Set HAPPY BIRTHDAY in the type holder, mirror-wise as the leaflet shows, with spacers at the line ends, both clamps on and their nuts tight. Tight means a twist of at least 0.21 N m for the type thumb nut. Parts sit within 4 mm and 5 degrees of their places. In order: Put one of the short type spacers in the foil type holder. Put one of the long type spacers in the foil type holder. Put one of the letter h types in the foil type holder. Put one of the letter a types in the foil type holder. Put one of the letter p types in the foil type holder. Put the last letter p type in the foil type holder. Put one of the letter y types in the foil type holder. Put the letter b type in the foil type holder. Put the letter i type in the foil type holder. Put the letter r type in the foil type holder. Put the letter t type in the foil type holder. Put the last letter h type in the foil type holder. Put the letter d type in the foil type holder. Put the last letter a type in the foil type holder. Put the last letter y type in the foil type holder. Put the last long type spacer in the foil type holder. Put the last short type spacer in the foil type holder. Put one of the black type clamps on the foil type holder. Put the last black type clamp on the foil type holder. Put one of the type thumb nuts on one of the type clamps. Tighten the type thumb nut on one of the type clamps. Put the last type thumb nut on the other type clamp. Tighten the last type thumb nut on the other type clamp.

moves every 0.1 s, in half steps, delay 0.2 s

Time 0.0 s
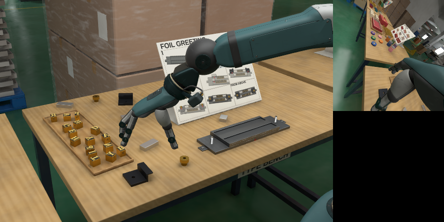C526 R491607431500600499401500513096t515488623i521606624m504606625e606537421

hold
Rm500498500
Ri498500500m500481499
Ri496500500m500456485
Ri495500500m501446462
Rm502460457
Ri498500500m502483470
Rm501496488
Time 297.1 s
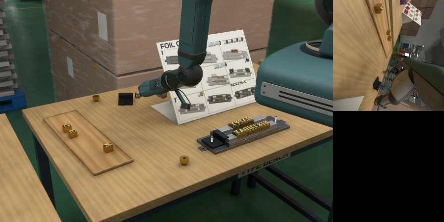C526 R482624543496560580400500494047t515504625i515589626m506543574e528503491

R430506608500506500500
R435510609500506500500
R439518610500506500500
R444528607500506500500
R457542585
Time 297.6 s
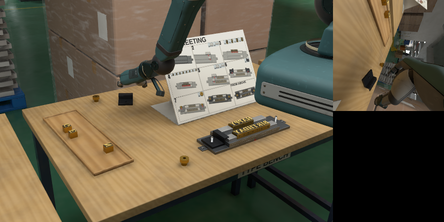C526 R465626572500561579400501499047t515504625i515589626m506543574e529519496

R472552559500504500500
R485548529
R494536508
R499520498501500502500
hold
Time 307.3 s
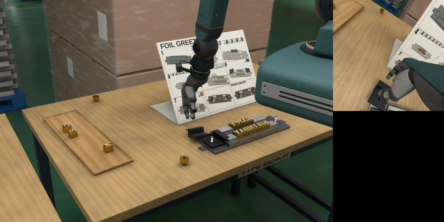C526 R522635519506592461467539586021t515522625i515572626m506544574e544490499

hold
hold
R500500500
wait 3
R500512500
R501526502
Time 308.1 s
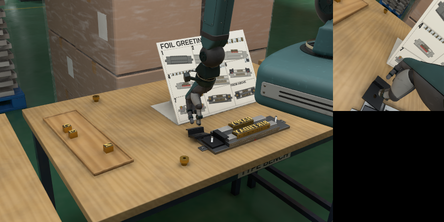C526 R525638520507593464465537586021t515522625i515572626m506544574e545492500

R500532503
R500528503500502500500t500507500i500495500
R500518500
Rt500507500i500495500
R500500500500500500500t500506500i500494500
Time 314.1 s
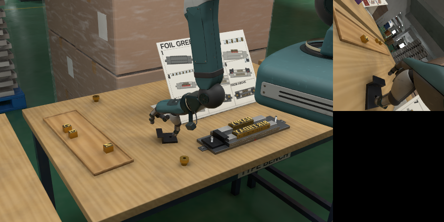C526 R498639510481595526423469556047t515504624i515589626m507543574e526510491

R509500508435566553500
R510500505441562551500
R508500503456548541500
R507500505470532526500
R505500503485516513500
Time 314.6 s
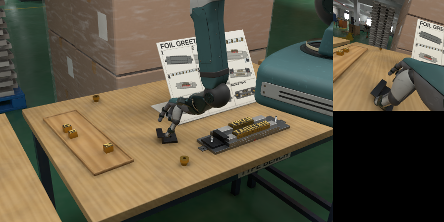C526 R499638511443582496482492598047t515504624i515589626m507543574e528512494

hold
hold
R500500500
hold
hold
hold
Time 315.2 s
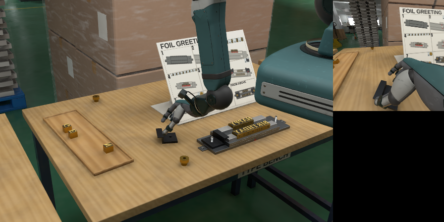C526 R499638511436576495492500600047t515504624i515589626m507543574e529513495

R493502492501494492500
R488506489501488486500
R489512491502490490500
R496518495
R499522498
R500520500t500506500i500497499
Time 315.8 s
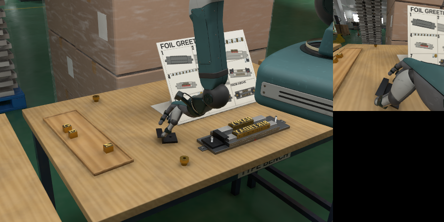C526 R498641509441580492486500599047t515504624i515590626m507543574e527513493

R500512500
Rt500506500i500496500
Rt500505500i500494500
Rt500505500i500494500
Ri500495500
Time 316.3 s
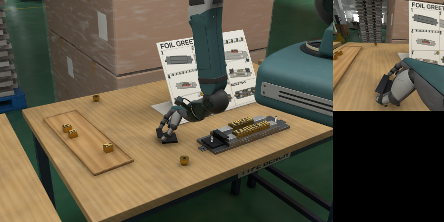C526 R498643509441580492486500599038t515511624i515584625m507543574e527516494

Rt500500501i500498500
Rt500504500i500494500m500500499
R500500500500498497500t501507500i501492500m500500497
R499500498501492489500
R496498498504482478500t500508499i501491499m500500497
R493496495511464461500m500500497
R492494494516448449500m500500497
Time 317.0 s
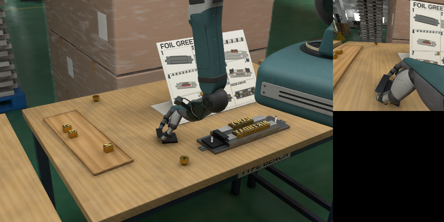C526 R498643509445583490483500598035t516512625i515581625m507543571e527513493

R492494491524436445500m500500497
R494496490528428450500
R497498487535424454500i501492500m500500497
R498498486538424462500
R503500485543424468500m500500497
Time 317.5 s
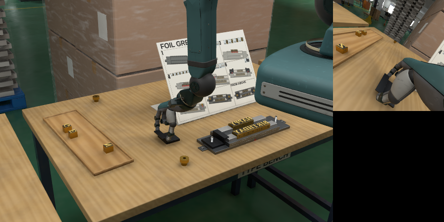C526 R498643507491599493436500576035t516512624i515581625m507544567e526503489

R505500485549426474500
R508502485554428480500
R509504487554436485500m500501499
R508504488545454490500
R506502492531470497500
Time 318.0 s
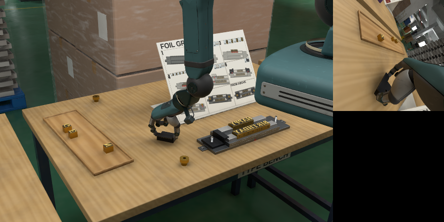C526 R500643506507593537402499520035t516512624i515581625m507544564e523506486

R503502497517486498500
hold
hold
R500500500500500500500
hold
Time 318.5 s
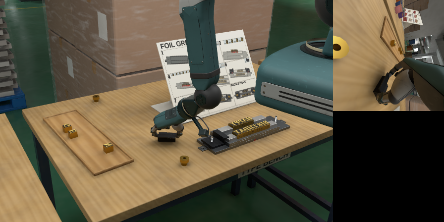C526 R501643505501584555400500501034t516513624i515580625m507545564e521509485

Rt500514498i501486498m500500501
Rt501523496i502478496
Rt501524496i502476496
Rt501526495i502475495m500500499
R500496500
R500494500
R500486500
R500478500
R503460500
R507438502500502500500
R523422509500506500500
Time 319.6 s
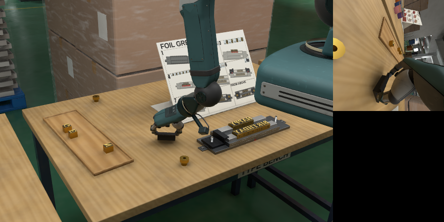C526 R501640505501584555400500501034t516513624i515580625m507544563e522504484

R553416518500512500500
R582432527500520500500
R602460536500526500500
R616484542500532500500
R620494544500534500500
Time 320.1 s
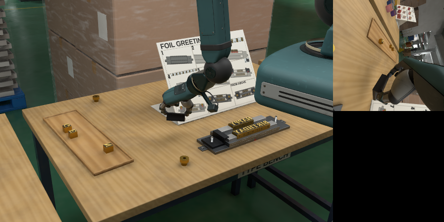C526 R513622509506584554401500511034t516513624i515580625m507544563e533488488

R621498546500536500500
R623500544499538498500
R623500544499538498500
R623500544500540500500
R626500545502540499500
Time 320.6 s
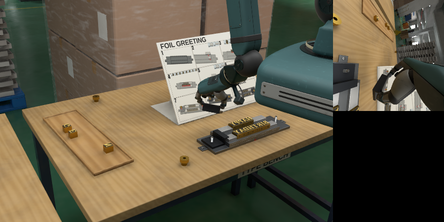C526 R543621519522585549409500541034t516513624i515580625m507544563e552488502

R626500545502540499500
R626500545500540500500
R623500544500538500500
R615504541499534498500
R600510533499530498500
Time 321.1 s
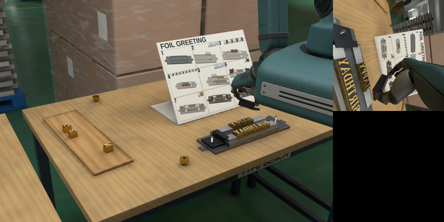C526 R574621529537585538429500570034t516513624i515580625m507544563e577488510

R572516525502520499500
R541522514502512499500
R518518506
R508508501
hold
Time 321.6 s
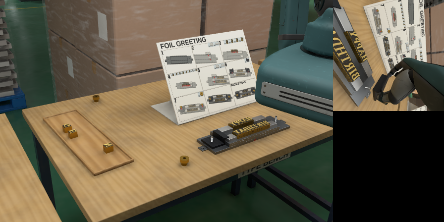C526 R592625535543585530443500582034t516513624i515580625m507544563e589491513

hold
hold
hold
hold
hold
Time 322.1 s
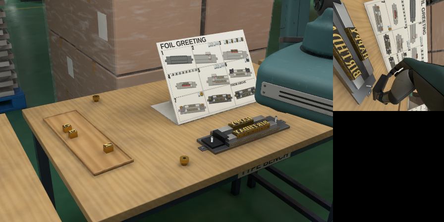C526 R593625535544585530443500582034t516513624i515580625m507544563e589492513

R501510502
R503522503
R505528503
R505526503502500499500
R503520500
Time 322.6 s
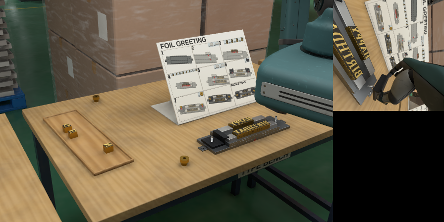C526 R593629536544585530444500583034t516513624i515580625m507544563e590496515

R500512500
R496506498498500501500
R493506495
R492506494498500501500t500525495m500501500
R492506494500500503500
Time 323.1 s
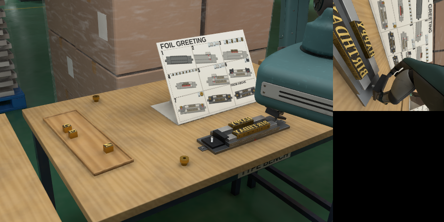C526 R593633536544585530444500583034t516513624i515580625m507544563e589500516

R492508494
R493508495498500501500
R495508497498500501500
R497508500
R499512498
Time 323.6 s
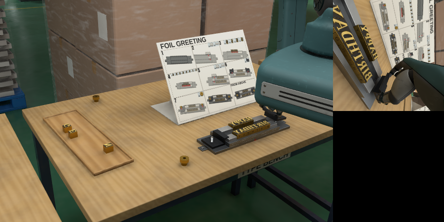C526 R592635535543586529444500583034t514513624i515580625m507545563e588502517

R499514498
R499514498
R500514500
R499512498
R500510500t502519497i502481497
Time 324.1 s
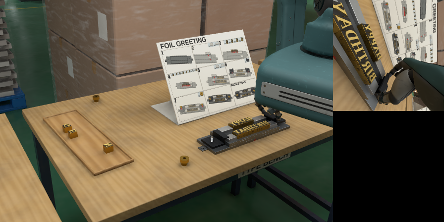C526 R591639535542586529444500583034t514513624i515580625m507545563e588506518

Rt501506500i501494500
Rt500499500i500501500
Rt499497500i500503500
Rt499496500i499505500
Rt500492500i500508500m500499505
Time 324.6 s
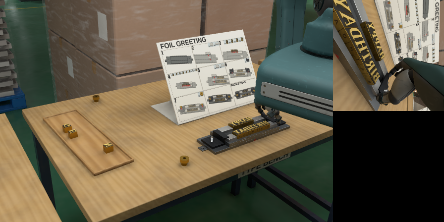C526 R591641535542586529444500583038t514511624i515582625m507545563e588507518

Rt500494500i500505500m500498507
Rt501497500i501502500m500498507
Rt501500500m500500506
Rm500500504
Rt500501500m500500503
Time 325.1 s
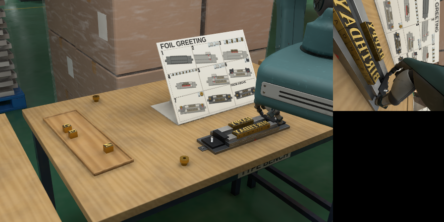C526 R591640535542586529444500583046t515504624i515588625m507543571e588507518

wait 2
R499490498t500512500i500488500
R497476497
R485456492500498503500t500511500i500489500
R467444481498496504500t500502500i500496500
R438452461497490508500t501506499i501492499m500500498
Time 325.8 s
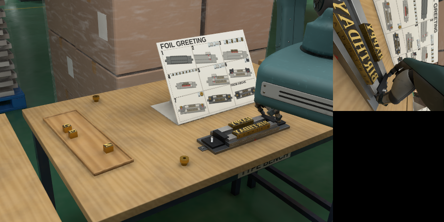C526 R591637534542586529443500582031t515515624i515578626m507543574e587502517

R413468445493488514500t500502500i500498500m499500500
R398484437492486518500i500497500
R393494437490486519500t500509498i500491498m500500499
R393500434489486520500t500501500i500501500m500500501
R393500434486486520500
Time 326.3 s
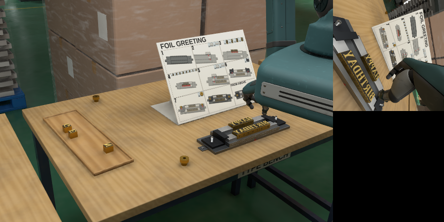C526 R571628522530591528436497577023t515519624i516572625m506543573e569495512

R391500433484486519500
R392500430482486519500
R393500426482486519500t500499500
R395500421482486516500
R401500416481484514500
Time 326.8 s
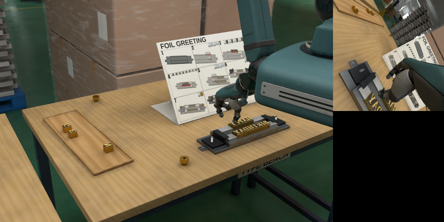C526 R544628505512598518428496569022t515521624i516573625m506543574e545493501

R406502409481484511500
R415506402481482509500
R426514400482480507500
R444532416487484506500
R462550440490490504500
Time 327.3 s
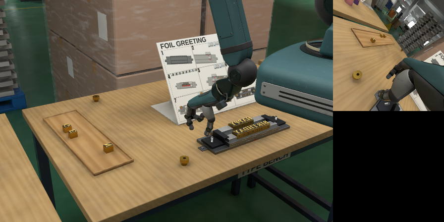C526 R521629483501600503419499558023t515520624i516573625m506543574e525492481

R478548469
R491534487
R499516496498500501500
R500506497
hold
